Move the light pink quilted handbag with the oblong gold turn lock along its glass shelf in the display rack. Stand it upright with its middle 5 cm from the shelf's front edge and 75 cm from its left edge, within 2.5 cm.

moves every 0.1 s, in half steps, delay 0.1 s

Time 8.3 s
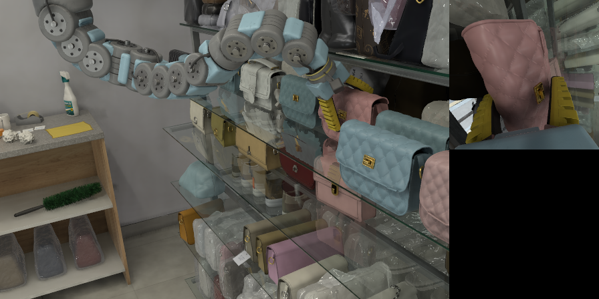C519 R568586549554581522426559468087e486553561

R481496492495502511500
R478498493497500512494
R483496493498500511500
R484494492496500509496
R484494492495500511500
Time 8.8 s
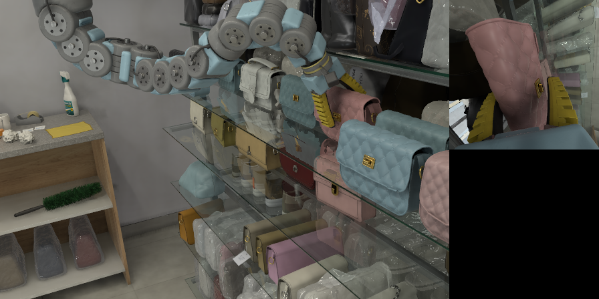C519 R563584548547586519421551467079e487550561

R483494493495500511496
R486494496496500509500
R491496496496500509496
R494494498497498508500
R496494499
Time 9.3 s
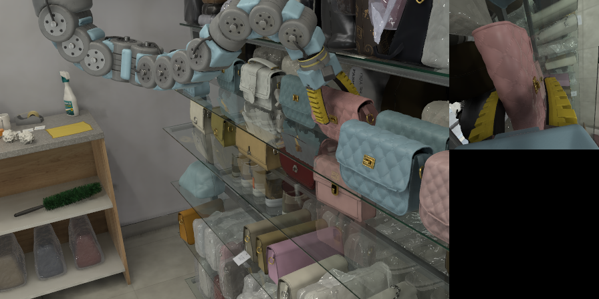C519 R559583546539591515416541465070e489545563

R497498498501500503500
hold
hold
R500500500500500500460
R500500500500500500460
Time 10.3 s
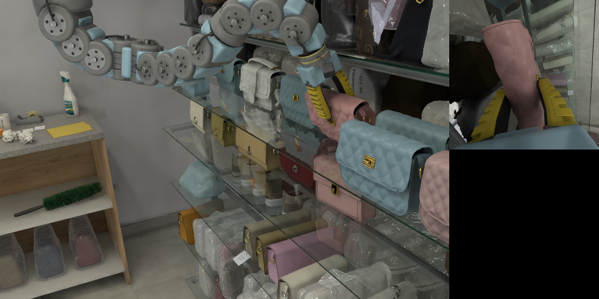C519 R559582546537592516416540464052e489543563

hold
hold
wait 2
R492492497498500503500e504482512
R486478493497500508500e510460517
R478474490493500514500e518444531
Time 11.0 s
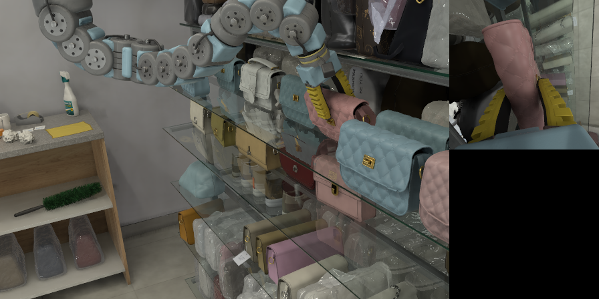C519 R558581545536592515415539464051e490542564

R468482486490502522500e525434541
R466488489489500524500
R464494485489500524500
R465496484489500524500e521456526
R468496486489500524500e520458523
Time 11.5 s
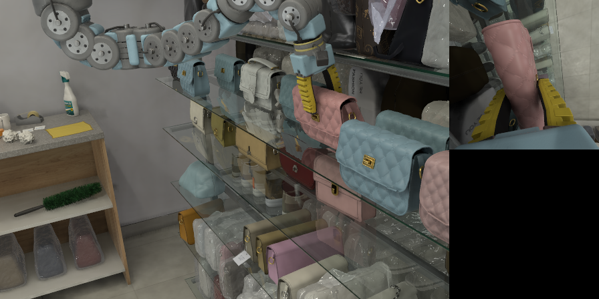C519 R548578541517598507409518462051e496526572

R467494485490500522500
R470494487491500520500
R482498491494500513500
hold
hold
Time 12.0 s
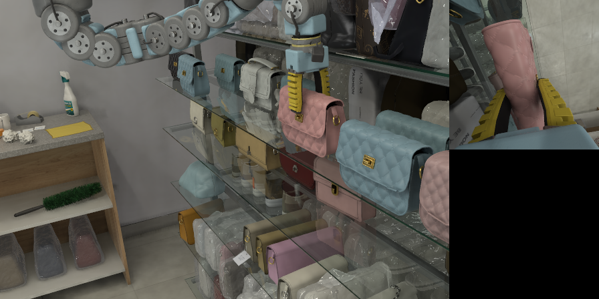C519 R542577539500600500408500461051e499521575

hold
R500498500 B500501500
B500505500
B500512500
B500521500
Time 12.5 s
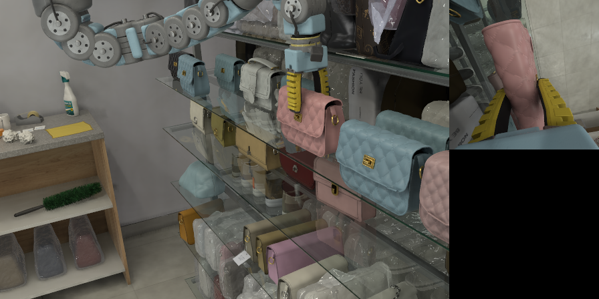C519 R541577541500600500408500461051e498521577

B500529500
B500537500
B501545500
B501551501
B500556501
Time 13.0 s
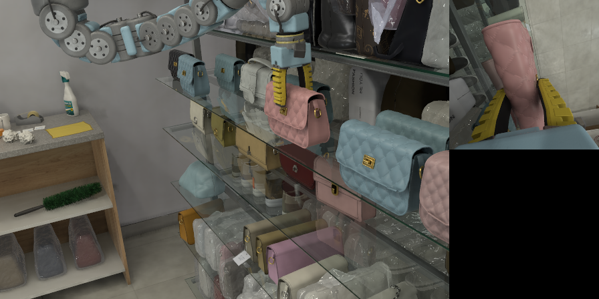C519 R533577561500600500408500461051e490521597

B500560500
B501565500
B501567500
B501568500
B501568500
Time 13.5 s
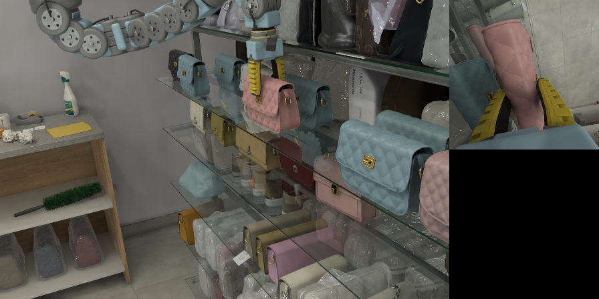C519 R520577591500600500408500461051e479521624

B501568501
B501566501
B501563500
B501559500
B500555500
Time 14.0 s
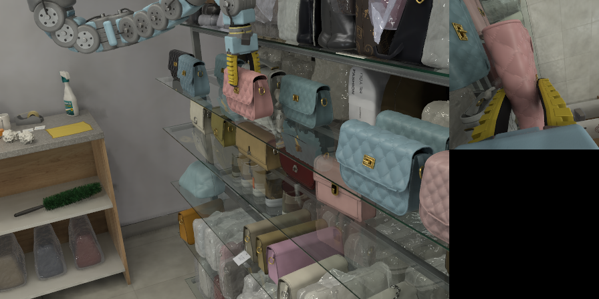C519 R506577628500600500408500461051e463521664

B500549500
B501542500
B501535500
B500527500
B500519500
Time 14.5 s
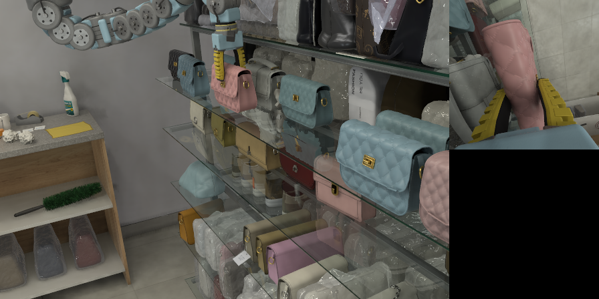C519 R497578649500600500408500461051e454521685

B501510500
hold
hold
hold
hold
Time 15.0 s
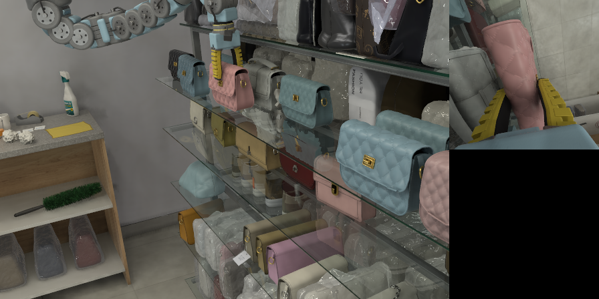C519 R496577651500600500408500461051e454521687

hold
R499504497e499496502
R498512496e498492503
R497514498e498490503
R498512499
R499506497e498492499
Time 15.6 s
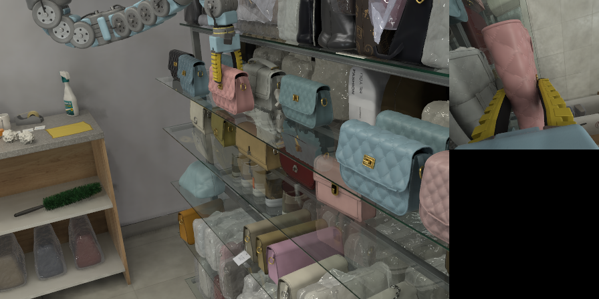C519 R496581650500600500408500461051e453520687

R498504499e499496502
R500500500
hold
hold
hold
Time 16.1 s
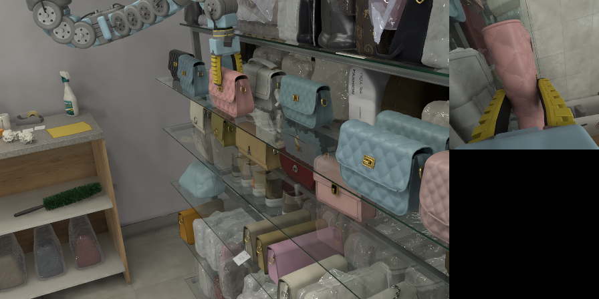C519 R496582650500600500408500461051e453520687

hold
R500504500502500501523
hold
hold
hold
R499496502
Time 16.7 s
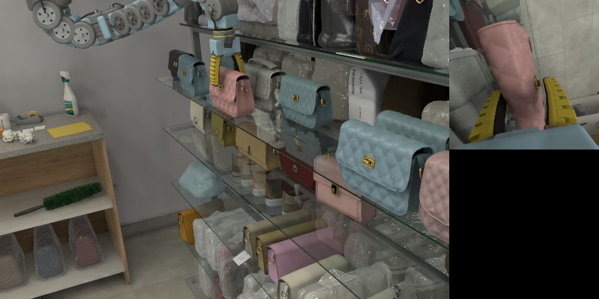C519 R496582650500600500408500461069e453519687

R499480502
R500458500
R497440498501500496500
R492432494502500494511
R484434492502500494500
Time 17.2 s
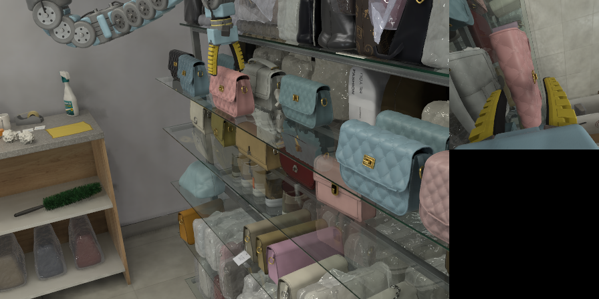C519 R495570650502600501408502461070e452513687

R481442489504500493522
R480456491504500493500
R484466492
R491482496501500498500
hold
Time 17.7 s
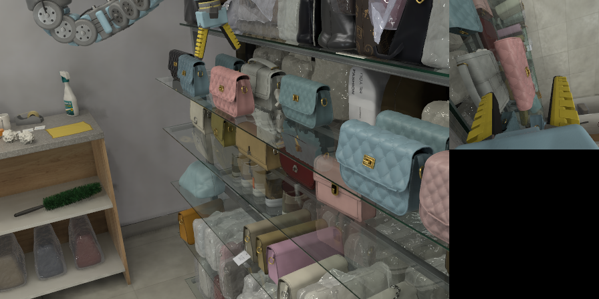C519 R490559647508600503408508461092e447505686

hold
hold
hold
hold
hold
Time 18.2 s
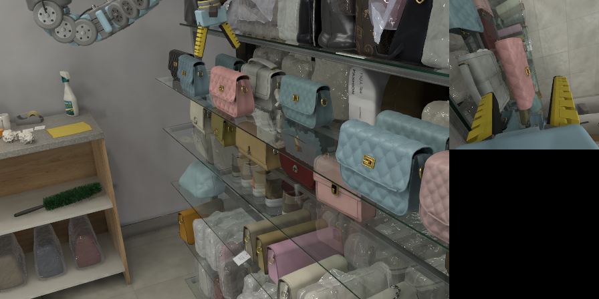C519 R490559647508600503408508461092e447505686

hold
hold
hold
hold
hold
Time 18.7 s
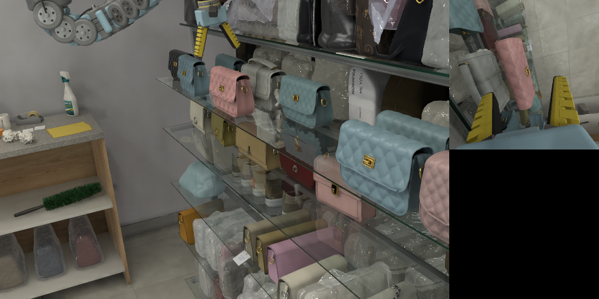C519 R490559647508600503408508461092e447505686

done
